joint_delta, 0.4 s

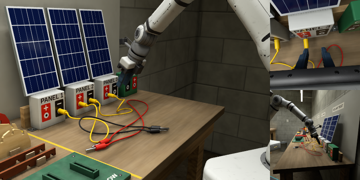R joints -15 36 93 19 24 -31, 708 198 99, 41 24 -88, 50 -87 -1, 32. Torso joints 430. Camera -331 595 375, 88 -39 -26, -39 -92 3

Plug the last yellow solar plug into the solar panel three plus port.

R476524479527492471500
